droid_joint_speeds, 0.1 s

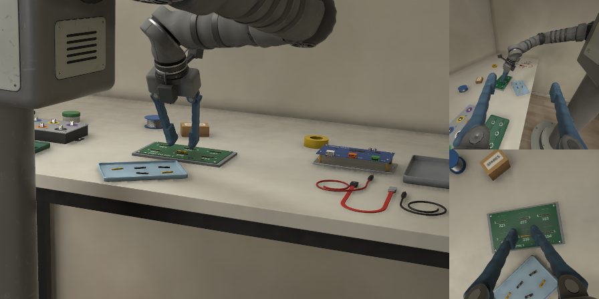R joints 76 18 -95 91 -152 89 49, 596 -5 41, 39 3 -92, 8 -100 0, 31. L joints -9 34 44 125 -95 115 -90, 334 307 294, 30 -94 -18, -95 -28 -10, 124. Camera -758 -697 415, 89 39 -25, 41 -91 4

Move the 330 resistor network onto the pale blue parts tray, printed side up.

[0.07, -0.01, -0.15, -0.01, 0.09, -0.14, 0.13, 0.75, 0.00, 0.00, 0.00, 0.00, 0.00, 0.00, 0.00, 0.00]
